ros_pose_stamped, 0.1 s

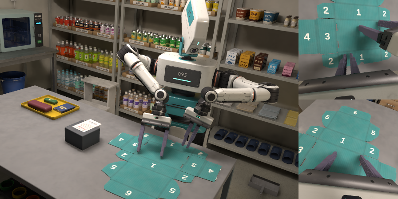R 596 -6 20, 55 5 -84, 10 -100 0, 95. L 481 131 37, 17 -23 -96, -5 -97 22, 13. Base. Camera 1672 304 718, -89 -28 -37, -34 94 9
right_pose: {position: {x: 0.5957, y: -0.0064, z: 0.0195}, orientation: {x: -0.957, y: -0.046, z: -0.286, w: 0.014}}
right_gripper: {position: 0.0949}
left_pose: {position: {x: 0.4811, y: 0.1309, z: 0.0370}, orientation: {x: 0.990, y: -0.018, z: 0.087, w: 0.113}}
left_gripper: {position: 0.0129}
base: {forward: 0.0000, left: 0.0000, turn_left: 0.000}

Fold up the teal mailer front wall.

right_pose: {position: {x: 0.5948, y: -0.0067, z: 0.0056}, orientation: {x: -0.958, y: -0.044, z: -0.284, w: 0.013}}
left_pose: {position: {x: 0.4464, y: 0.0962, z: 0.0369}, orientation: {x: 0.987, y: -0.035, z: 0.038, w: 0.151}}
left_gripper: {position: 0.0079}
base: {forward: -0.0001, left: 0.0000, turn_left: 0.000}
